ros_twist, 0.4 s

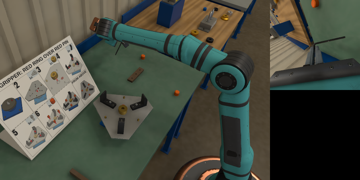R 890 127 128, 46 -61 -65, -22 63 -74, 4. Base. Camera 4 715 832, 54 -45 -72, -57 -82 8

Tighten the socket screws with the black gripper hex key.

twist: {linear: {x: 0.015, y: -0.123, z: -0.034}, angular: {x: -1.23, y: -0.42, z: -0.01}}
gripper: {position: 0.000}
cmd_vel: {linear: {x: 0.000, y: 0.000}, angular: {z: 0.000}}
